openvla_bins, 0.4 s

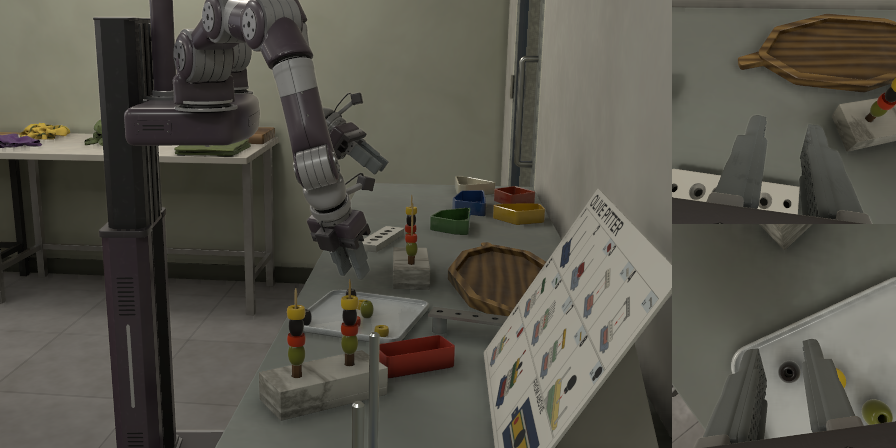R 31 79 1444, 28 77 57, 80 14 -59, 29. L 94 -132 1795, 75 64 -20, -42 22 -88, 28. Base. Camera 1347, 0 -97 -24

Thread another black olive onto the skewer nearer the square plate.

128 135 129 129 127 128 79 128 128 128 128 128 128 75 128 128 128
